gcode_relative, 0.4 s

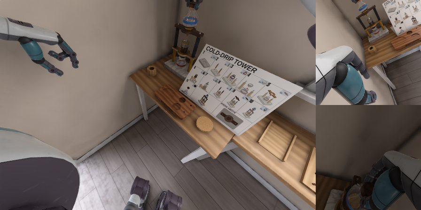R 952 112 396, -1 1 -100, 71 70 1, 38, tips 21 27 153, 30 84 155, 5 85 155. L 420 479 293, 0 0 -100, -94 35 0, 22, tips 21 -29 154, 22 -87 155, 9 -55 93. Base. Camera 221 25 552, 52 19 -83, 35 -94 0

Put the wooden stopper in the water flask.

T1 G91 G1 X-0.2 Y-0.1 Z-1.2 A0.0 B0.0 C0.0 S22.8
T2 G91 G1 X0.0 Y0.0 Z0.0 A0.0 B0.0 C0.0 S21.2
